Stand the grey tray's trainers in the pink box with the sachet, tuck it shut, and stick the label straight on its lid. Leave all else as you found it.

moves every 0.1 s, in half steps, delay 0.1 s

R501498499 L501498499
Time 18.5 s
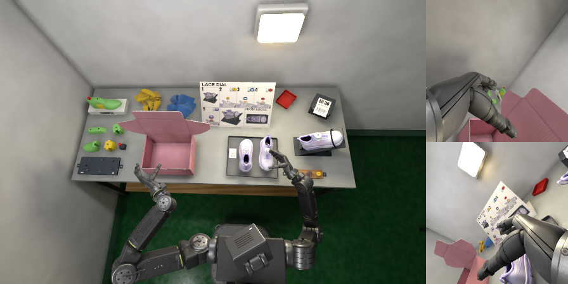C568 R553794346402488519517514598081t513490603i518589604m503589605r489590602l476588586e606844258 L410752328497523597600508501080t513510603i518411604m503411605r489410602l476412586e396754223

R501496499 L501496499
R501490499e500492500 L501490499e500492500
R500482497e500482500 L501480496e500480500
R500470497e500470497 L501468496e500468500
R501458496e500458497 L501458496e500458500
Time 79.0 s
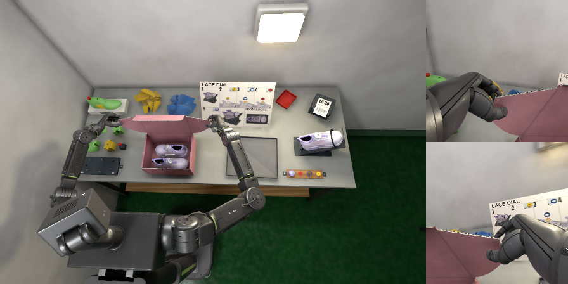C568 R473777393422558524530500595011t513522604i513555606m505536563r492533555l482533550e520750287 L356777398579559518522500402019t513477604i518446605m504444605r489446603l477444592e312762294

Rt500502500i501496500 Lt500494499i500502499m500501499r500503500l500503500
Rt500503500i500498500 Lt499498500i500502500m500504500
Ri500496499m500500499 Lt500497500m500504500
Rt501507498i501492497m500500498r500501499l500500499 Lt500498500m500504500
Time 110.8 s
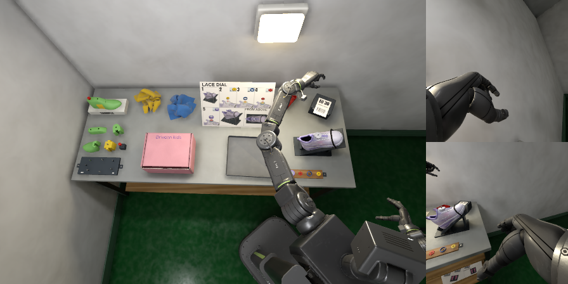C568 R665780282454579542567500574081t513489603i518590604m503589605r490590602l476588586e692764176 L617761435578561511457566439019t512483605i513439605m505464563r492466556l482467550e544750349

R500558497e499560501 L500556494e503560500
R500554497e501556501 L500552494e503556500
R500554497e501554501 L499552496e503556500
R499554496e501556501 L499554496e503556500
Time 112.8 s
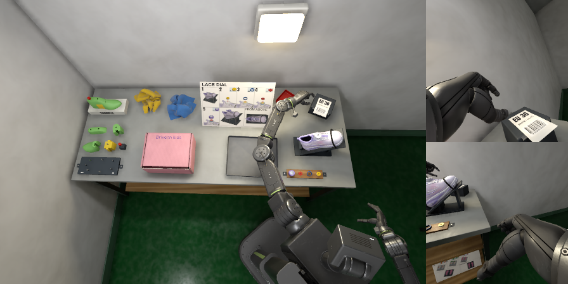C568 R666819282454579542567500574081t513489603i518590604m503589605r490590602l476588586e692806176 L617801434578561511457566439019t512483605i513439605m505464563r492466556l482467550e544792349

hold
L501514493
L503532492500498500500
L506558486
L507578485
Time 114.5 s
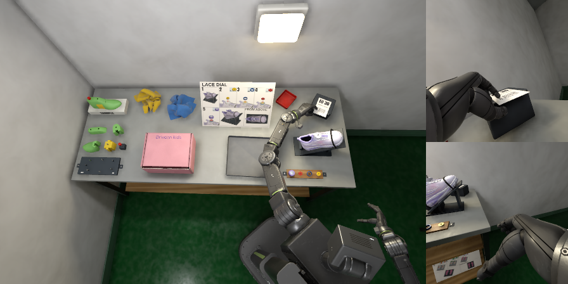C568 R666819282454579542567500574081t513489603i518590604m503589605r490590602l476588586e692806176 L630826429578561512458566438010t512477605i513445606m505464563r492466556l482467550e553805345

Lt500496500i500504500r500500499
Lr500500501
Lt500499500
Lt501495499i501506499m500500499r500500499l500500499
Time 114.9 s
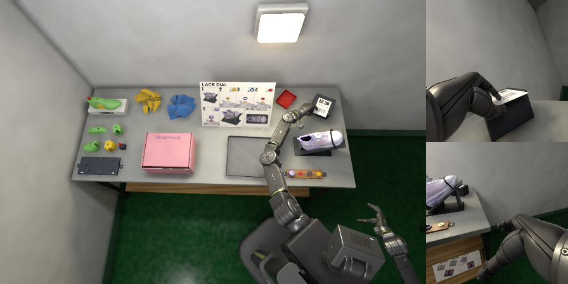C568 R666819282454579542567500574081t513489603i518590604m503589605r490590602l476588586e692806176 L631826429578561512458566438004t513473604i513449605m505463562r492466555l482467550e554805345

Lt500498500i500501500m500501500r500500499l500501500
Lt500497499i500503499
Lt500493498i501506498m500500498r500500498l500500498
L499498499t500495498i501504498m500500497
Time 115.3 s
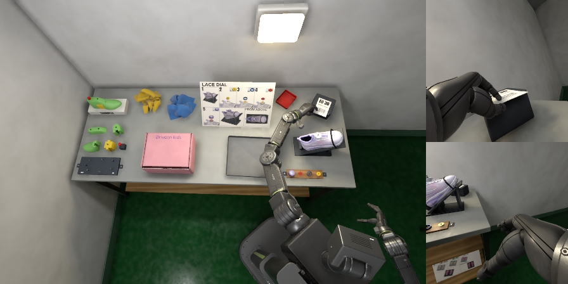C568 R666819282454579542567500574081t513489603i518590604m503589605r490590602l476588586e692806176 L631826429578561512458566438001t513471604i513451605m505464562r492466555l482468550e554805345

R499500499 Lt500497499i501504499r500500497l501500498
Lt500497499i501505498m500500497l501500498
Li501506498r500500498
Lt500496499m500500497r500500498l500500498
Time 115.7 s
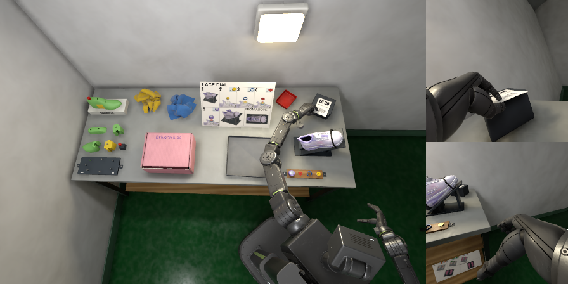C568 R666820282454579542567500574081t513489603i518590604m503589605r490590602l476588586e692807176 L631826429578561512458566438000t514469603i514452605m505463559r492466552l483467547e554805345

Lt500495499i501507498r500500498l500500498
Lt500493498i501509497m500500497r500500498
Lt500492497i501510496r500499498l500499498
L500496497t500493498m500500498
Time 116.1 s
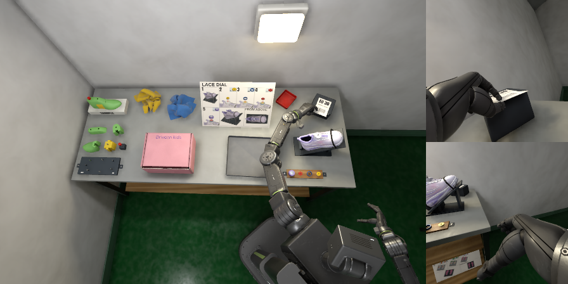C568 R665820282454579542567500574081t513489603i518590604m503589605r490590602l476588586e692807176 L631826429578561512458566438000t514467603i514452605m505463556r492466550l482467545e554805345

L497490497i501509497m500500498
L496478499t500495498i501509497m500499498r500499499l500499499
L493466499
L493450501t500495498
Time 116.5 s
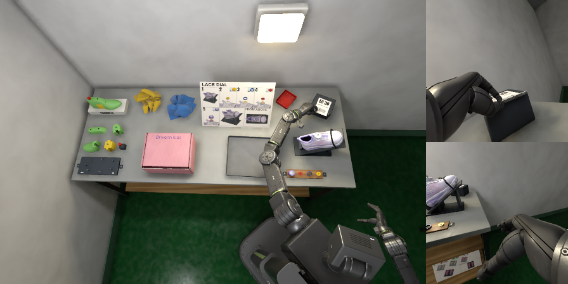C568 R666820282454579542567500574081t513489603i518590604m503589605r490590602l476588586e692807176 L630824429578561512458566438000t513464602i514455604m505463553r492465548l482466544e553804346

L491436508t501494498r499499499l500499499
L490426513
L491420520t501498500i500502500
L494424520t501501501i500499501m500500501l500500501
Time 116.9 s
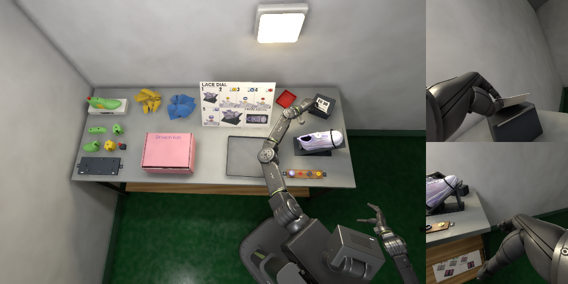C568 R665820282454579542567500574081t513489603i518590604m503589605r490590602l476588586e692807176 L629814431578561512458566438000t513464602i514456604m505462553r491464547l482465543e550799347

L494434520t501500500m500501502r500500501
L496452513r500501502l501501502
Lt500498499i500502499m500501502
L497486500
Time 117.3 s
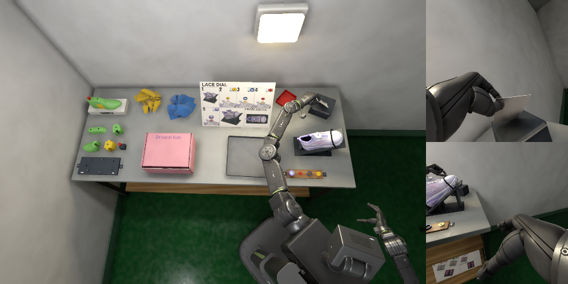C568 R665820282454579542567500574081t513489603i518590604m503589605r490590602l476588586e692807176 L628804435578561512458566438000t513465603i514455605m505463555r491465549l482465544e551793350

Lm500500501r500500501
Lt501498500
hold
hold
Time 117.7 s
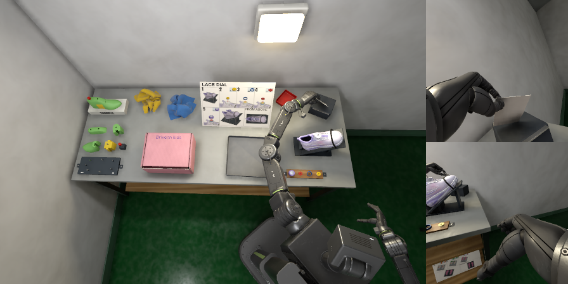C568 R665820282454579542567500574081t513489603i518590604m503589605r490590602l476588586e692807176 L628803435578561512458566438000t513465603i514455604m506463556r491465550l482466545e551793350

R500492497e500492500 L500490497e506496500
R500478497e500478500 L500476497e506484500
R500462497e501462501 L500460497e506466500
R500446497e503452503 L499444496e501452501
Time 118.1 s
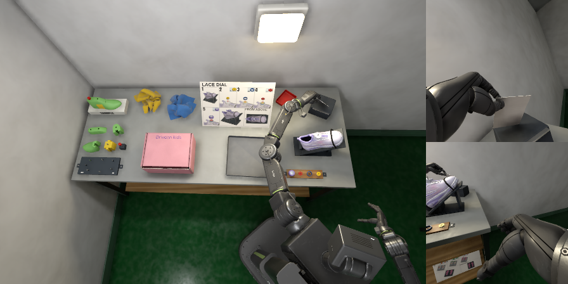C568 R666818282454579542567500574081t513489603i518590604m503589605r490590602l476588586e692805176 L628801435578561512458566438000t513465603i514455604m506463556r491465550l482466545e552792350

R500438497e501446504 L499436496e501446501
R500436497e501444504 L499434496e501442501
R500440497e500444503 L500438497i500502500e503444500
R500444497e501446501 L500444497e503446500
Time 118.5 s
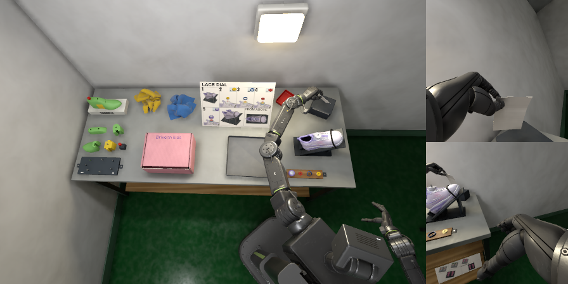C568 R666808282454579542567500574081t513489603i518590604m503589605r490590602l476588586e692797177 L628791435578561512458566438000t513465603i514455604m506463556r491465550l482466545e551783350

R500448497e501448501 L500446497e503450500
R500452497e500452500 L499450496t500497499e503452500
R500452497e499452501 L499450496i500503499e503452500
R500450497e499450501 L499448496e503450500
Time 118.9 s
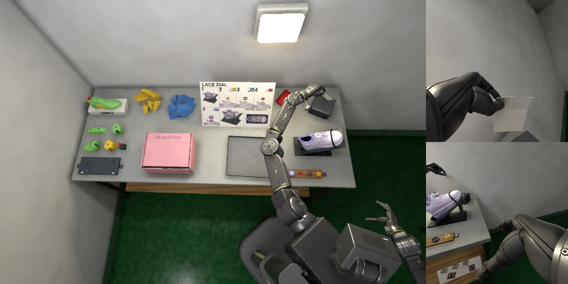C568 R666799282454579542567500574081t513489603i518590604m503589605r490590602l476588586e693788177 L628783435578561512458566438000t513465603i514455605m506463556r491465550l482466545e551775350

R499448499e499450501 L500446497t501497499e506450500
R499452499e497450500 L501450496e506450500
R500464497e497456497 L501462496e507458499
Re497472497 Le507474499
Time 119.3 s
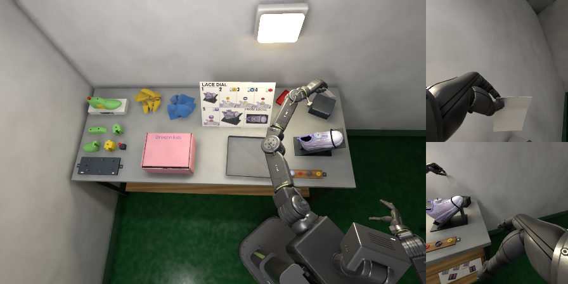C568 R665791282454579542567500574081t513489603i518590604m503589605r490590602l476588586e692780177 L628775435578561512458566438000t513465603i514455605m506463556r491465550l482466545e551766350

R499492496
hold
hold
hold
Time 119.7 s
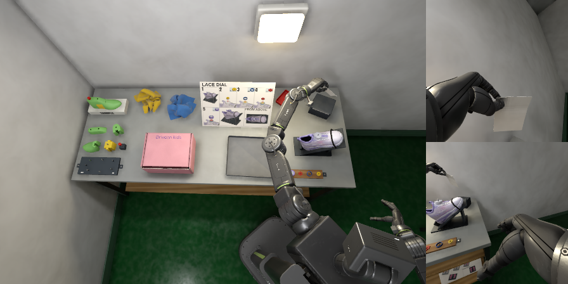C568 R666790282454579542567500574081t513489603i518590604m503589605r490590602l476588586e692776176 L628773435578561512458566438000t513465603i514455605m506463556r491465550l482466545e552763350

L502496473501502496500
L508496445503504492500
L514498405503506486500
L520500377503510483500t501495499i501504499
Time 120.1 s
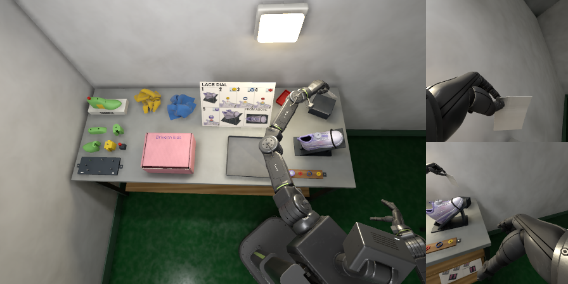C568 R665790282454579542567500574081t513489603i518590604m503589605r490590602l476588586e692776176 L629773430580559512459568439000t513465603i514455605m506463556r491465550l482466545e548764349

R500498497 L524502359503512480500t501494498i501505498m500500499r500500499
L526502355504514479500t501493498i501506498r500499498l500500499
L526504355504514479500t501492497i501507497m500499498
L524502356503514477500t501491497i501508497r500499498l500499499
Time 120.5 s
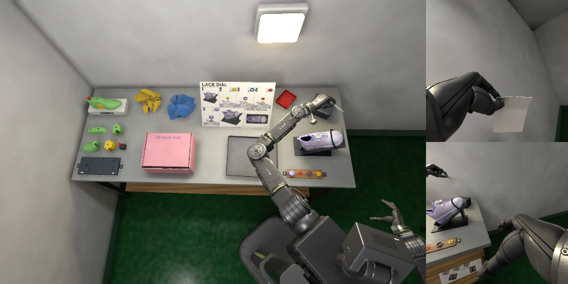C568 R665790282454579542567500574081t513489603i518590604m503589605r490590602l476588586e692776176 L634774408586550508463573443000t513464603i514455605m506463555r491465549l482466544e534771342

L524502353503514477500t501491496i501509496m500499498l500499499
L523502352503514477500
L523502352504514479500
L524502353504514479500i502509497
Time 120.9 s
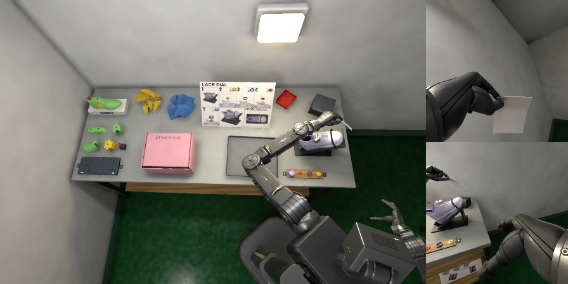C568 R666790282454579542567500574081t513489603i518590604m503589605r490590602l476588586e692776176 L638774384592539503468578447000t513464603i514455605m506462553r491464547l482465543e529782333

L526500355504514479500
L526500355504516479500
L526498355504516479500e522576417
L524498359506516480500e526570415
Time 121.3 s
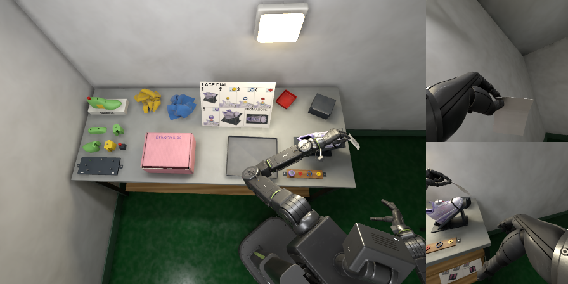C568 R666790282454579542567500574081t513489603i518590604m503589605r490590602l476588586e692776176 L643774360596529496473583451000t514464603i515455605m506462553r491464547l482465543e529794321

L521498379506514483500
L517498405504512487500
L512498441
hold
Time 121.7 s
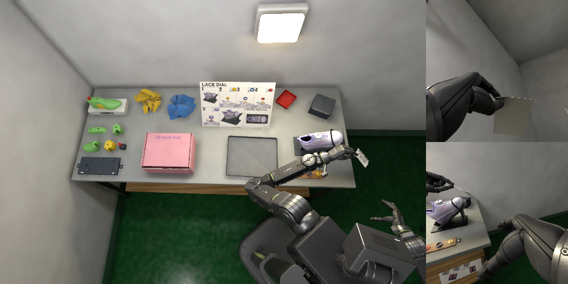C568 R666790282454579542567500574081t513489603i518590604m503589605r490590602l476588586e692776176 L646774341597520490477586455000t514464603i515455605m506462553r491464547l482465543e532804309

L500500489500502497500t501494498i500506498
L499500496t501497499i499503499m500500501
Lm500501502r500501501l501501501
Lt501497499i500503499r500501502
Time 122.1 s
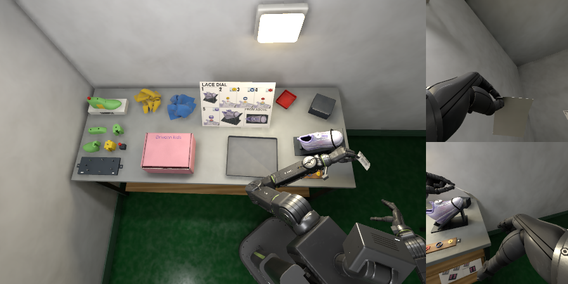C568 R666790282454579542567500574081t513489603i518590604m503589605r490590602l476588586e692776176 L647774339598519489478587455000t513464603i514455605m506462553r491464547l482465543e533806306

Lm500501502l501501502 B498502503
B494510510
B487520521
B480529532
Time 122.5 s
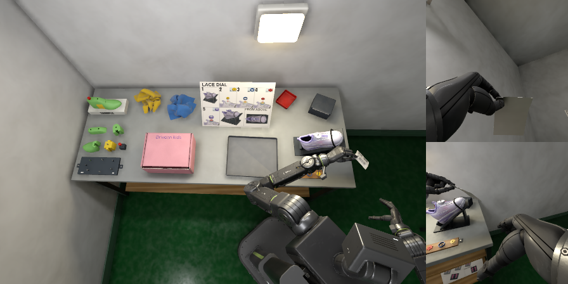C568 R663790284453578541566500575081t513489603i518590604m503589605r490590602l476588586e691776178 L642774340598519491479587455000t513464603i514455605m506463555r492465549l482466545e530806306

B474537542
B469544549
B465549554
B463551557
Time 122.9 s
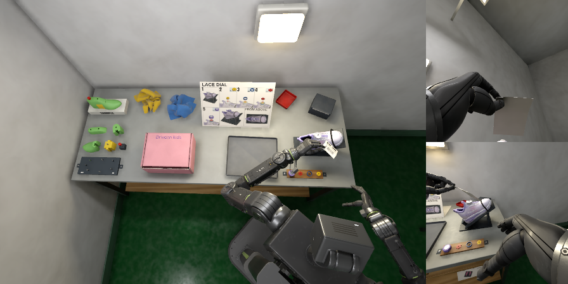C568 R632790300448579534555500584081t513489603i518590604m503589605r490590602l476588586e677776197 L605774354598519504485587452000t513464603i514455605m506463556r492465549l482466545e502806304

B463551558
B464550556
B467547551
B471541545
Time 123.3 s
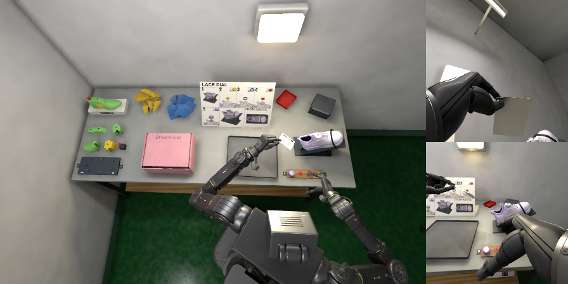C568 R591789315443579525540500592081t513489603i518590604m503589605r490590602l476588586e654776221 L555774362596519521494587451000t513464603i514455605m506463556r492465549l482466545e463806296

B476533537
B483524528
B490515517
B496507507
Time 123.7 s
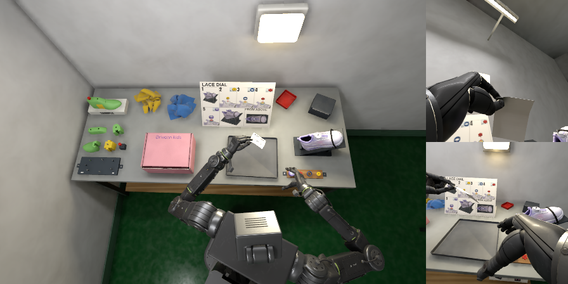C568 R566789319441579519530500595081t513489603i518590604m503589605r490590602l476588586e636776234 L525774363593518531499587450000t513464603i514455605m506463556r492465549l482466545e438806287

B499508507
B498518516
B495530527
B492540536
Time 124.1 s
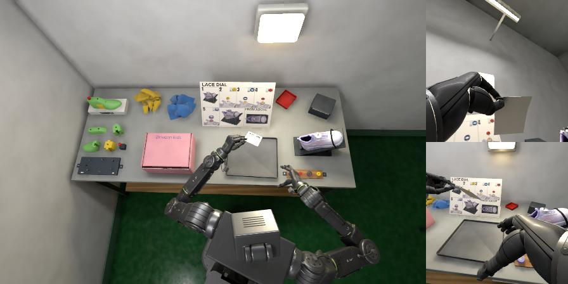C568 R560790323440578517526500596081t513489603i518590604m503589605r490590602l476588586e630776240 L517774365592520535500587450000t514464603i514455605m506463556r492465549l482466545e431806286

B490548544
B489555550
B488559554
B488560555
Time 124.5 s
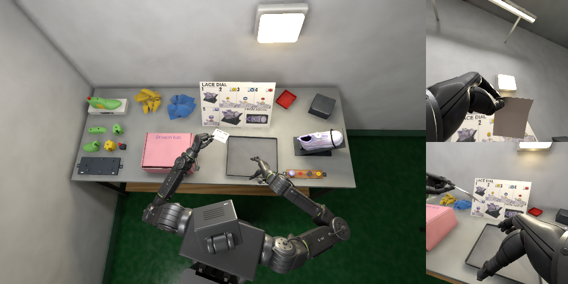C568 R522789334439579508512500599081t513489603i518590604m503589605r490590602l476588586e608776260 L474774370586519547508587451000t514464603i514455605m506463556r492465549l482466545e404806279

B488559554
B488556552
B489551547
B492543540
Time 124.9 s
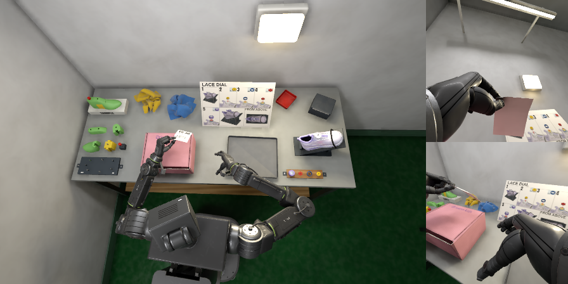C568 R480790340438579498496500600081t513489603i518590604m503589605r490590602l476588586e577776281 L426774367578519560516587453000t514464603i514455605m506463556r492465549l482466545e372806267

B494534531
B496524522
B498512511
hold
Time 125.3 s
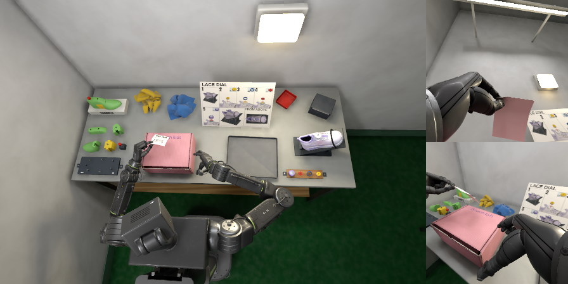C568 R457789341439579492488500599081t513489603i518590604m503589605r490590602l476588586e556776291 L402774363572519567520587454000t514464603i514455605m506463556r492465549l482466545e354806257

hold
hold
hold
hold
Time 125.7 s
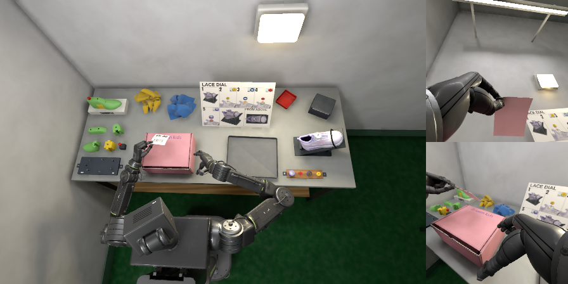C568 R459790341438578493488500599081t513489603i518590604m503589605r490590602l476588586e555776292 L403774363572519567520587454000t514464603i514455605m506463556r492465549l482466545e353806256

hold
hold
hold
hold
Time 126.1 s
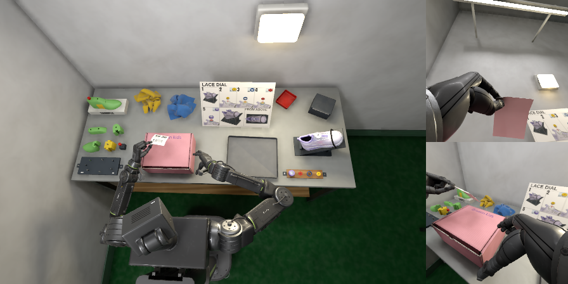C568 R458790341439579493488500599081t513489603i518590604m503589605r490590602l476588586e555776292 L402774363572519567520587454000t514464603i514455605m506463556r492465549l482466545e353806256

hold
R497500500t500501500i500498501m500499500r500499500 L500502497
R489502514t500505501i500491501m500495500r500495500l500496502 L503514497500496497500
R474504534t500506501i500492501 L509530497500492492500
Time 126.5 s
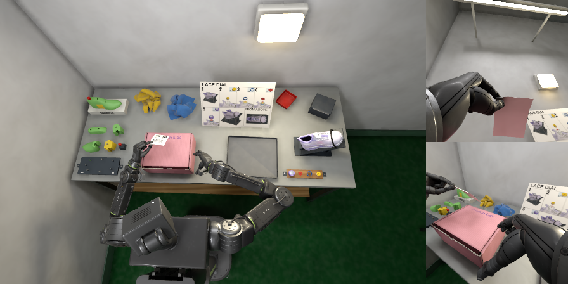C568 R458790341439579493488500599081t513490603i518589604m503589605r490590602l476588586e555776292 L403774363572519567520587454000t514464603i514455605m506463556r492465549l482466545e353806256

R455508560t500509501i500494500m500495500r500495500 L516550496500488486500
R440510581i500495500m500495500r500495500 L518568496499484482500
R433512591t500506500i500494500m500495500r500495500 L517576495497484483500
R430512594t499505500i500494500m500495500r500495500l501497502 L513576496499486487500
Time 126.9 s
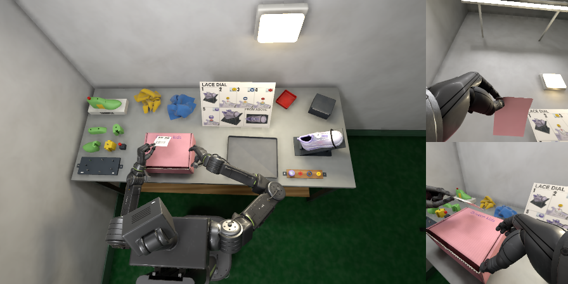C568 R450791351439578492487500599069t513499605i518579605m503582605r490583602l476584588e548779299 L405783363568513572530585456000t514464603i514455605m506463556r492465549l482466545e366812252

R427512597501500499500t500505500i500495500m500495500r500495500l501492504 L509570494499492493500
R427512597t500506500i500494500m500495500r500495500l500499500 L506564494497496497500
R435510583t500505500i500494500m500495500r500495500l500498501 L502550487493500499500
R450506566t500505500i500495500m500495500r500495500l500496502 L499538482486500500500
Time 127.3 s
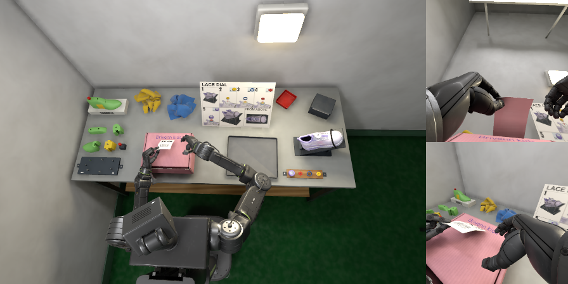C568 R438794367439579491486501599056t513505604i517572605m504576605r490577602l477579590e533781310 L406794363565511575536583457000t514464603i514455605m506463556r492465549l482466545e382816248

R470504538t500505500i500495500m500495500r500495500l500495502 L499528476482500501500
R486500517i500495500m500495500r500495500 L500522475482500501500
Rt500504500i500495500m500495500r500495500l500494500 L502518476483500500500
Rt500504500i500495500m500495500r500495500l500496500 L500514480486500500500
